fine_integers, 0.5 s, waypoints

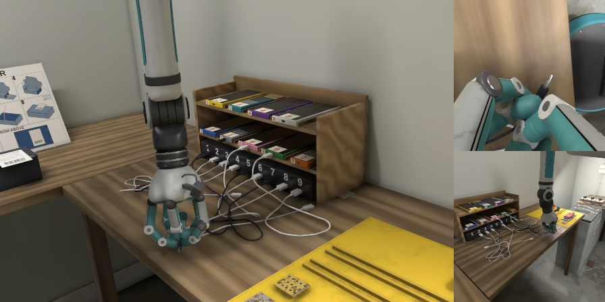R 424 -117 19, -8 -22 -97, -59 79 -13, 7, tips 0 -5 133, -21 7 91, 9 13 133, 13 2 115, 10 -9 116. Base. Camera 165 -793 459, 45 83 -34, 86 -50 -7
42395,-11716,1858,9241,-28388,2803,714,0,-497,13322,-2068,719,9059,903,1343,13253,1337,229,11544,993,-854,11570,0,0,0

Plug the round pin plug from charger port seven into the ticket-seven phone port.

42903,-11856,2088,9852,-28163,2974,0,0,78,12669,-2023,682,9391,776,1093,13089,1289,-434,11063,1202,-378,11076,-4,5,0
